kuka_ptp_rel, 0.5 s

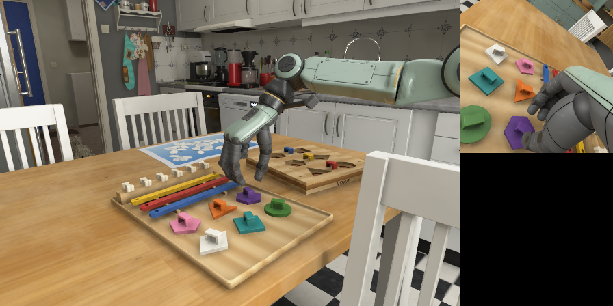R joints 15 8 87 31 -76 -60, 580 -16 66, -1 0 -100, 73 68 -1, 30, tips 20 31 149, 31 79 150, 8 81 150, -13 49 79. Torso joints 745. Camera 376 633 321, 34 -90 -28, -94 -35 -2

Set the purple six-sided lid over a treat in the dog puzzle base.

PTP_REL {A1 -0.06, A2 0.03, A3 -2.81, A4 0.69, A5 2.50, A6 -2.15}
GRIP(25.5)
SET_thumb({thumb_x 0.1, thumb_y 0.5, thumb_z -0.5})
SET_index({index_x 0.0, index_y 0.1, index_z -1.0})
SET_middle({middle_x 0.0, middle_y 0.3, middle_z 0.0})
SET_ring({ring_x 0.0, ring_y -0.1, ring_z 1.8})
